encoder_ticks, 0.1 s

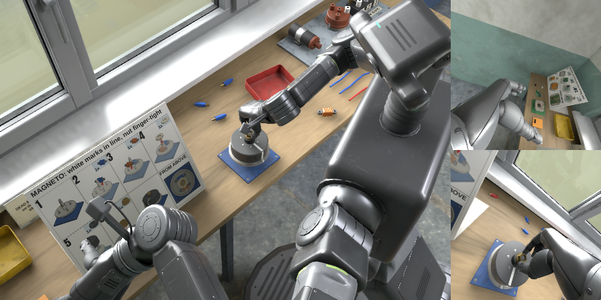R joints 43 43 -76 127 14 -101 98, 364 -167 129, 0 0 -100, 91 -42 0, 7, tips 15 31 125, 15 63 126, 6 43 74, -10 40 66, -21 39 59. L joints 32 112 -20 135 -121 81 -22, 376 479 462, 76 -1 -65, 11 -98 14, 96, tips 15 12 123, 21 -106 124, 4 -106 125, -13 -107 122, -28 -104 102. Torso joints 330. Base. Camera -7 601 1237, 30 -50 -81, -87 -49 -2
2542,2536,1180,3494,2212,899,3168,7,15,31,125,15,63,126,6,43,74,-10,40,66,-21,39,59,2409,3321,1820,3583,672,2970,1800,96,15,12,123,21,-106,124,4,-106,125,-13,-107,122,-28,-104,102,330,0,0,2048

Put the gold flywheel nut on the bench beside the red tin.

2545,2551,1174,3501,2212,931,3140,6,15,32,125,15,61,126,6,43,74,-10,40,65,-21,39,60,2409,3321,1820,3583,672,2970,1801,96,15,12,123,21,-106,124,4,-106,125,-13,-107,122,-28,-104,102,330,0,0,2048
